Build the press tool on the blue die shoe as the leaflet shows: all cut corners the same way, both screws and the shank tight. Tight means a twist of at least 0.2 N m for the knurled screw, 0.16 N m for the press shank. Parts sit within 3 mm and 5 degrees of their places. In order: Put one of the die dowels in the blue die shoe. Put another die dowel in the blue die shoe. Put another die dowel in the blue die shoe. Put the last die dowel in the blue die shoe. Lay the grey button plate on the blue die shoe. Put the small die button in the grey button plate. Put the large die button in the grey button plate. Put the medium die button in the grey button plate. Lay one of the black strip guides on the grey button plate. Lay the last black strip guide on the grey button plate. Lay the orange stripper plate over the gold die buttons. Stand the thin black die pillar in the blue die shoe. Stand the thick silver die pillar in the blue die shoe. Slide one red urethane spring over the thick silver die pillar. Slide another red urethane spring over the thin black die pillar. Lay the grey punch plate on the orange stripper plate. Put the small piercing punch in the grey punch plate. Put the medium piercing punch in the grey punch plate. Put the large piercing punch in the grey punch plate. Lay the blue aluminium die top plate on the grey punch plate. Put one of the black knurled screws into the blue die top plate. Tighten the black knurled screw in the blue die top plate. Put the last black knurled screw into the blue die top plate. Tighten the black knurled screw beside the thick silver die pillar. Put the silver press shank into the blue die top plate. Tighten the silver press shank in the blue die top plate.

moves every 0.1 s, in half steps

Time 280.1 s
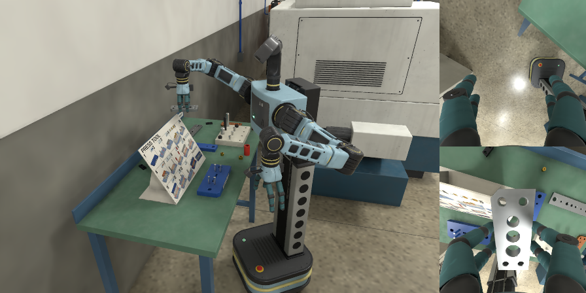C528 R450645629499600500496500600051t519467630i519534631m481534631r481467631e486609694 L538666464500600500469500595112t519566631i519434631m481434631r481566631e608640481

R529496423500450500500e474482452
R529498423497448500500e474484449
R529508423499448498500e474488449
R527520424500450500500e473494448
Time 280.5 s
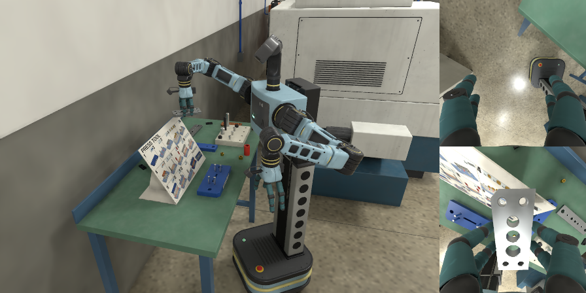C528 R454646616499600500467499594051t519467630i519534631m481534631r481467631e482606686 L538666464500600500469500595112t519566631i519434631m481434631r481566631e608640481

R527542424500450500500e472502446
R527562424498450501500e470512447
R527576424498450501500e470516445
R527584424497450500500e469526443
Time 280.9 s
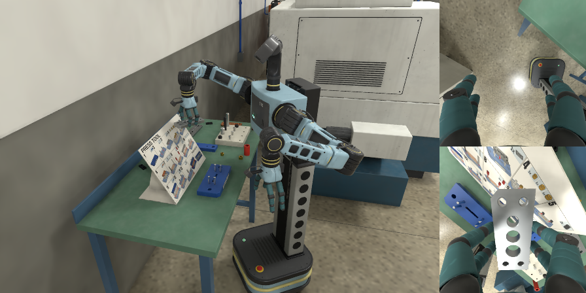C528 R458656603499600501441499581051t519467630i519534631m481534631r481467631e477607677 L538666464500600500469500595112t519566631i519434631m481434631r481566631e608640481

R529588425499450498500e470528437
R527592427500448500500e472532433
R527592427498450501500e475532428
R529592425498450501500e479536426
